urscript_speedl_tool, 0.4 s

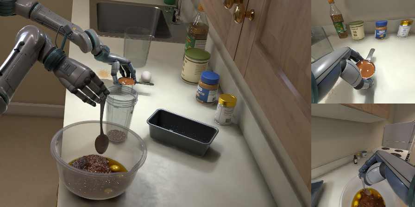R -46 633 1140, 69 69 22, 50 -24 -83, 0, tips 14 42 121, 21 53 121, 4 50 123, -12 55 117, -27 63 107. L 16 882 1685, 39 85 -35, -75 7 -66, 59, tips 17 -8 123, 22 -83 123, 4 -83 123, -13 -75 119, -28 -75 107. Camera 916, 7 49 87, 99 -14 0

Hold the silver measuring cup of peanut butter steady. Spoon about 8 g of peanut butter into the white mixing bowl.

speedl(in_tool([-0.013, -0.005, 0.011, 0.00, -0.01, 0.00]), a=5) # right
rq_move(253) # right
set_thumb([0.003, 0.002, 0.000]) # right
set_index([0.000, 0.000, 0.000]) # right
set_middle([0.000, -0.003, -0.004]) # right
set_ring([0.000, 0.000, 0.000]) # right
set_little([0.000, 0.000, 0.000]) # right
speedl(in_tool([0.000, 0.000, 0.000, 0.00, 0.00, 0.00]), a=5) # left
rq_move(132) # left
set_thumb([-0.001, -0.007, 0.002]) # left
set_index([0.000, 0.003, 0.000]) # left
set_middle([0.000, 0.002, -0.002]) # left
set_ring([0.000, 0.000, 0.000]) # left
set_little([0.000, 0.000, 0.000]) # left
